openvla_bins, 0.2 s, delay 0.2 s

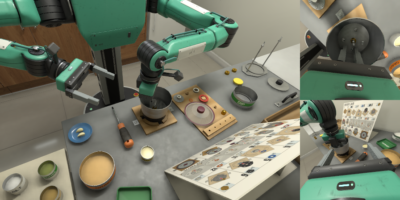R -147 -39 523, 92 38 8, -23 71 -67, 110. L -5 8 644, -6 67 74, -26 71 -66, 23. Base. Camera 550, 6 -67 -74

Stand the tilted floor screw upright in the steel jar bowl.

128 128 128 128 128 128 255 126 130 130 128 128 128 37 128 128 128
